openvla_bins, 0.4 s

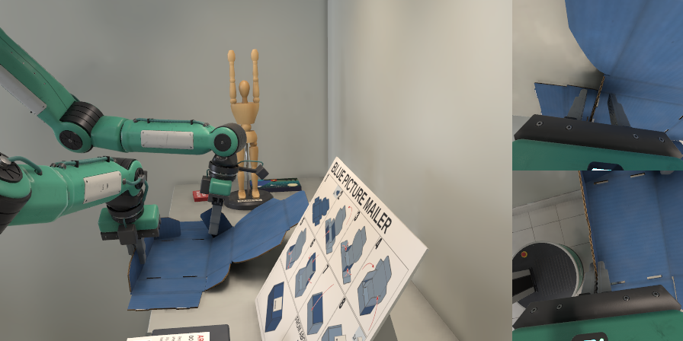R -241 178 1189, 6 80 60, 100 -7 0, 2. L -98 129 1356, -17 95 25, 1 25 -97, 38. Base. Camera 1266, -3 -97 -25

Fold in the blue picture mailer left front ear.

128 128 128 128 128 128 0 127 128 127 128 128 128 0 128 128 128
